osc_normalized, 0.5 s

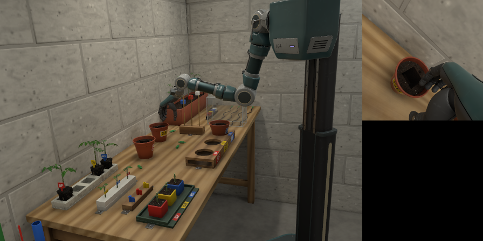R 417 -522 123, -9 -2 -100, 72 -69 -5, 52, tips 15 13 124, 21 80 126, 4 81 126, -12 81 121, -28 83 109. Base. Camera 905 957 549, -34 -90 -27, -93 37 -6

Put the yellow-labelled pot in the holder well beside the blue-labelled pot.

[0.298, -0.276, -0.009, 0.102, -0.064, -0.515, -0.09, 0.000, 0.000, 0.000, 0.000, 0.000, 0.000, 0.000, 0.000, 0.000, 0.000, 0.000, 0.000, 0.000, 0.000, 0.000, 0.000, 0.000, 0.000]
